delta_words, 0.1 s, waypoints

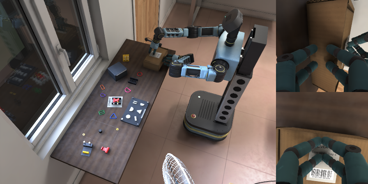R 84 1346 1451, -23 97 6, 29 1 96, 0, tips 18 -7 130, 19 6 130, -19 7 129, -19 -6 129. L 197 1392 1394, -80 47 37, -43 -88 19, 15, tips 19 15 131, 19 -16 131, -19 -16 131, -19 15 131. Base. Camera 1439, -2 79 61, 100 2 0

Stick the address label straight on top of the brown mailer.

R right 29 down 5 near 11 tipaway 0 open 3t500497501i500504501m500502502r500497502 L left 1 tipaway 0 open 1t500500500i500500500m500500500r500501500 B500500500
